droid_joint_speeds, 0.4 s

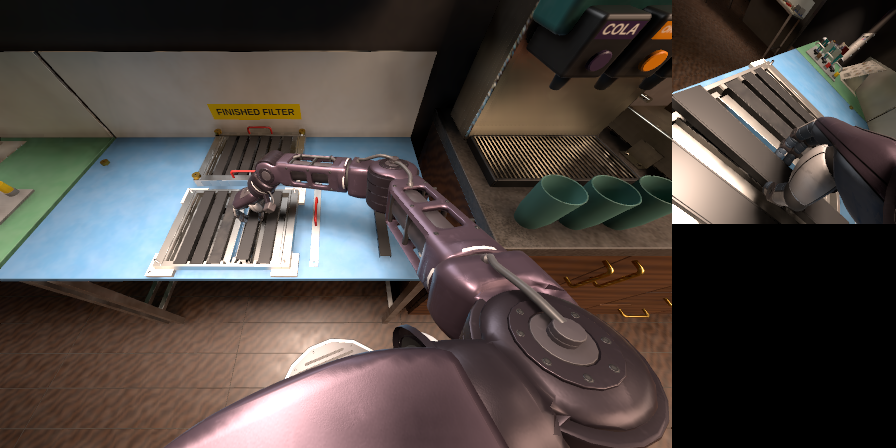R joints 69 16 -85 71 84 -47 -21, 551 70 52, 1 1 -100, 34 94 1, 27, tips 14 20 104, 20 60 105, 6 59 105, -9 36 47, -18 35 43. Torso joints 666. Base. Head -20 56. Camera 119 -26 575, 53 -19 -83, -34 -94 0

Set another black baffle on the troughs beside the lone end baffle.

[-0.05, 0.00, -0.01, -0.01, -0.04, 0.06, -0.05, 0.84, 0.000, 0.000, 0.000, 0.000, 0.000, 0.000, 0.000, 0.000, 0.000, 0.000, 0.000, 0.000, 0.000, 0.000, 0.000, 0.000, 0.000, 0.000, 0.000, 0.00, 0.00]
